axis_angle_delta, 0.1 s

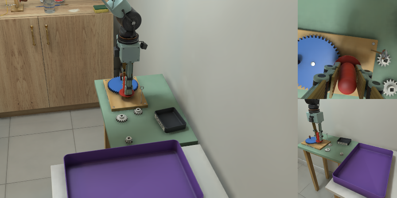R 913 158 877, 0 0 -100, 0 -100 0, 35. Camera 610 -1239 1830, 23 78 -58, 97 -25 5

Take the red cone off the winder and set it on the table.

position: 0.0 0.0 1.6; gripper: 2.6
